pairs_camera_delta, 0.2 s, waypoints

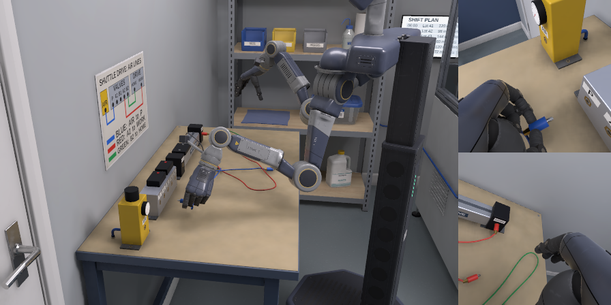R 84 -244 1903, 0 92 38, -85 -20 49, 96, tips 15 -12 123, 21 106 124, 4 106 125, -13 107 122, -28 104 102. L -136 164 1399, -36 76 55, 17 -52 83, 1, tips 18 -36 106, 18 -58 108, 6 -45 63, -10 -43 55, -22 -42 51. Base. Camera 725, 0 -92 -38

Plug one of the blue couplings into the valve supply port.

R: position x=+0 y=+0 z=+0 | L: position x=-6 y=+7 z=+3 rotation rx=+0.0 ry=-0.6 rz=-0.3 grip=-1 thumb thumb_x=+2 thumb_y=-12 thumb_z=-7 index index_x=+2 index_y=+12 index_z=-7 middle middle_x=+0 middle_y=+0 middle_z=+0 ring ring_x=+0 ring_y=+0 ring_z=+0 little little_x=+1 little_y=+1 little_z=+0 | base forward=+0 left=+0 turn_left=+0.0
